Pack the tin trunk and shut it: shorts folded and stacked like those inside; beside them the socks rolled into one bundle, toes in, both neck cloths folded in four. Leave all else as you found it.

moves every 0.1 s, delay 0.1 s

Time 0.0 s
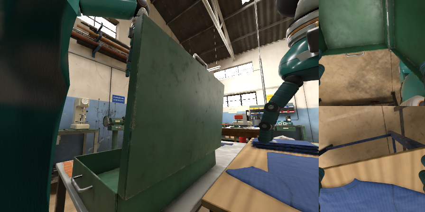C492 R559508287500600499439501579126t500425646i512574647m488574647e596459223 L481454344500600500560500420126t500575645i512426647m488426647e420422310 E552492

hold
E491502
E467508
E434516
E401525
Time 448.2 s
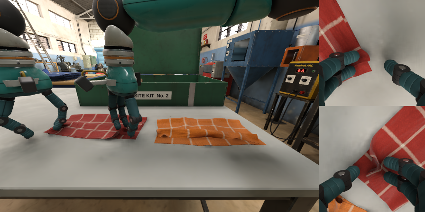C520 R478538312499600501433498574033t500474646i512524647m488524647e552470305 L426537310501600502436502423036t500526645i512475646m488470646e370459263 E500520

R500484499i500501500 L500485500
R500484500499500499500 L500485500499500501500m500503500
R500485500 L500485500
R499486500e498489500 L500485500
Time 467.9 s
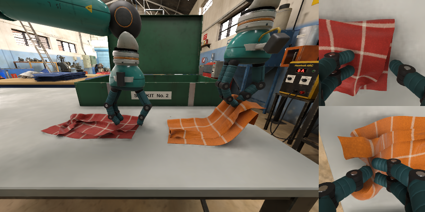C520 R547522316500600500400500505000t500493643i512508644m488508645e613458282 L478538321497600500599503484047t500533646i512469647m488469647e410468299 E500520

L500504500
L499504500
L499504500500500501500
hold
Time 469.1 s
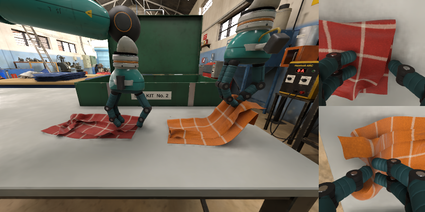C520 R547522316500600500400500505000t500493643i512508644m488508645e613458282 L478540321497600500599503484041t500530645i512472646m488472646e409469298 E500520

L495503500t500490498i500508499m500508499
L496502500500500502500t500491499i500507499m500508499
L496502500t500492499i500507499m500507499
L497501501t500493499i500507499m500507499
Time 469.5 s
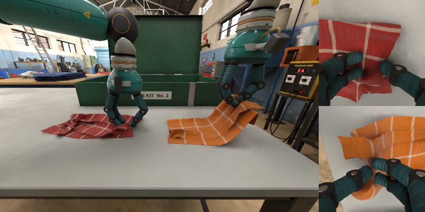C520 R547522316500600500400500505000t500493643i512508644m488508645e613458282 L476540321496600500599504484019t500517642i512481645m488482645e408469298 E500520

L497501501t500495499i500506499
Lt500499500i500503500
Lt500501502i500500501m500500501
Lt500503502i500498501m500499501
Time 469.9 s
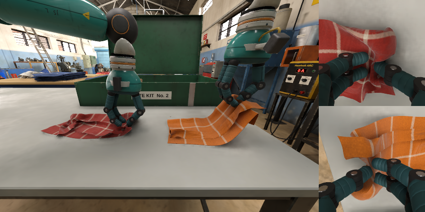C520 R547522316500600500400500505000t500493643i512508644m488508645e613458282 L475540322495600500599505484007t500511642i512488644m488487644e408469298 E500520

Lt500504502i500498501m500498501
R500500500 Lt500504502i500498501m500499501
Lt500504502m500498501
Lt500504502i500498501
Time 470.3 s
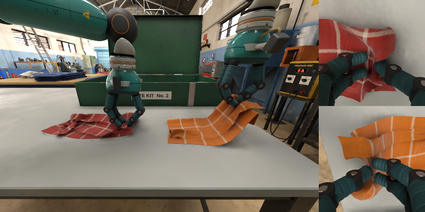C520 R547522316500600500400500505000t500493643i512508644m488508645e613458282 L475540322495600501599505484009t500512643i512486645m488487645e408469298 E500520

hold
L499502500t500504502m500498501
Li500498501
Lt500502501i500499500m500500501
L499503500500500501500t500498500i500502499m500503499
L498503500t500494498i500506498m500506498
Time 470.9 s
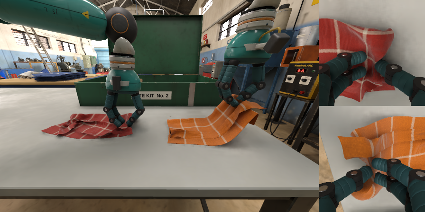C520 R547522316500600500400500505000t500493643i512508644m488508645e613458282 L475540322495600501599505484011t500513644i512485646m488485646e408469298 E500520

L498504500t500491497i500508498m500507497
Li500507498m500506498
L498503500500500501500t500494498m500505499
Li500504499m500505499
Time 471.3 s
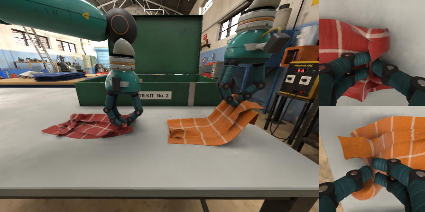C520 R547522316500600500400500505000t500493643i512508644m488508645e613458282 L475540322495600501599505484000t500507642i512491644m488491644e408469298 E500520

L499502500
Lt500495498
hold
hold
Li500504499
hold
hold
Lm500505499
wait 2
L499499500t500494498
L499494500
